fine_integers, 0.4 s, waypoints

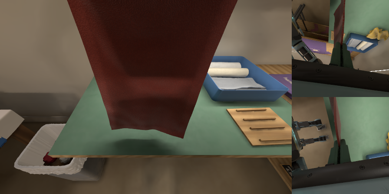R 452 -126 439, 0 34 -94, 100 -1 0, 3. L 455 116 442, 0 -57 -82, 100 0 0, 3. Base. Head 0 45. Camera 225 0 412, 71 0 -71, 0 -100 0
45233,-12625,43905,-20401,-20235,-3595,271,45529,11580,44173,18712,18755,-5955,283,0,0,0,1,7857

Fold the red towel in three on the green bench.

45185,-12640,44126,-20399,-20235,-3582,64,45553,11544,44388,18712,18763,-5953,445,-1,1,0,1,7835
